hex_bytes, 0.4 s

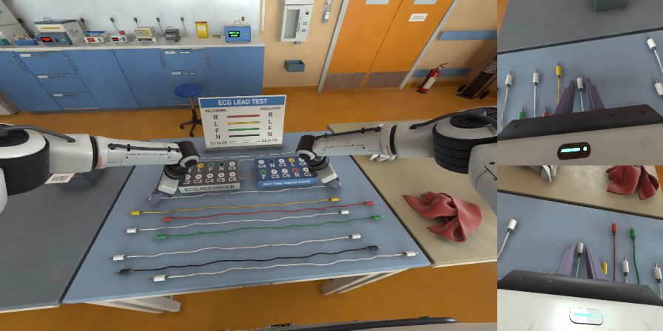R 346 519 407, 64 76 6, 9 0 -100, 26. L -346 519 345, -64 76 -6, -10 0 100, 26. Base. Head -4 46. Camera 536, 0 72 70, 100 0 0

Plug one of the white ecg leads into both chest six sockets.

8038008047FB8077FEFFF800800800800800800FF5800800800800800
